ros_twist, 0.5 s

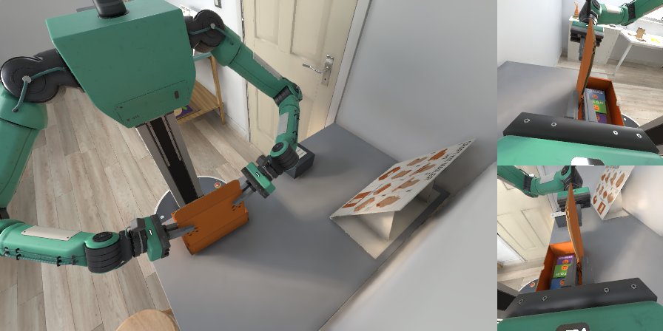R 487 -103 956, 4 91 -42, 100 -3 2, 7. L 495 56 955, -4 -91 -42, -100 5 -1, 8. Base. Camera 848 -106 1557, -56 35 -75, 58 81 -5

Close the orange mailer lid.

right_twist: {linear: {x: -0.069, y: 0.002, z: -0.015}, angular: {x: -0.03, y: -0.72, z: -0.03}}
right_gripper: {position: 0.005}
left_twist: {linear: {x: -0.067, y: 0.006, z: -0.017}, angular: {x: -0.03, y: -0.70, z: 0.00}}
left_gripper: {position: 0.000}
cmd_vel: {linear: {x: 0.000, y: 0.000}, angular: {z: 0.000}}
